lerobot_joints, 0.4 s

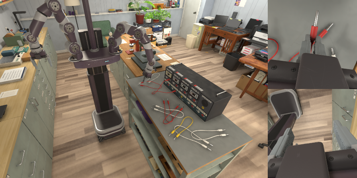R joints 70 0 7 130 0 43 -70, 150 -435 357, 0 0 -100, 0 -100 0, 94. L joints 43 35 52 73 12 34 -147, 316 391 86, -9 -25 -97, -100 5 8, 12. Torso joints 880. Base. Camera 1335 -154 889, -73 31 -62, 39 92 0
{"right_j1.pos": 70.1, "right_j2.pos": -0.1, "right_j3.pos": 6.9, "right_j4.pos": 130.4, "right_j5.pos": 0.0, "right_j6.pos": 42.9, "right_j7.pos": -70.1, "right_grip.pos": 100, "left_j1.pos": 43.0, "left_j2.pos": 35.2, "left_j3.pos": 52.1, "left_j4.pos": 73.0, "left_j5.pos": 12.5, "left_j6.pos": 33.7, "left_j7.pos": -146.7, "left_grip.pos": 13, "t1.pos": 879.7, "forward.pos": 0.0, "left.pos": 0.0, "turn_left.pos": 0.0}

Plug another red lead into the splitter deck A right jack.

{"right_j1.pos": 70.1, "right_j2.pos": -0.1, "right_j3.pos": 6.9, "right_j4.pos": 130.4, "right_j5.pos": 0.0, "right_j6.pos": 42.9, "right_j7.pos": -70.1, "right_grip.pos": 100, "left_j1.pos": 46.2, "left_j2.pos": 31.8, "left_j3.pos": 49.5, "left_j4.pos": 76.0, "left_j5.pos": 16.7, "left_j6.pos": 37.6, "left_j7.pos": -127.6, "left_grip.pos": 0, "t1.pos": 879.7, "forward.pos": -0.1, "left.pos": 0.0, "turn_left.pos": 0.0}
